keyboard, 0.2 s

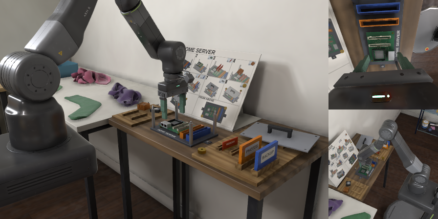R 26 377 1064, 0 100 0, -73 0 -68, 81. Base. Camera 446, -1 32 95, 100 2 0

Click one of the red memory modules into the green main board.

> d12 r32 s14 q9 x40
